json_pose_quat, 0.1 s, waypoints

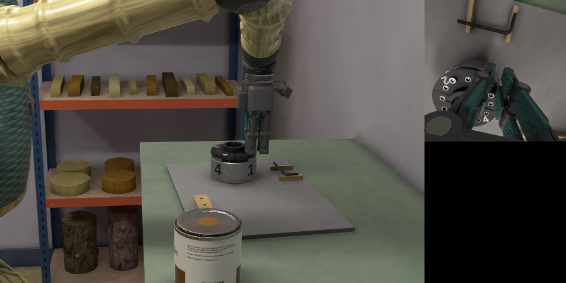R 699 41 96, 0 0 -100, -7 -100 0, 12. Base. Camera 300 -1291 517, 21 94 -29, 98 -21 2
{"arm": {"position": [0.699, 0.041, 0.096], "rotation": [0.001, -0.999, 0.036, -0.002], "gripper": 0.012}, "base": [0.000, 0.000, 0.000]}

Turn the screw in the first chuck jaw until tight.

{"arm": {"position": [0.695, 0.031, 0.096], "rotation": [0.001, -0.960, 0.280, -0.002], "gripper": 0.007}, "base": [0.001, 0.000, 0.000]}
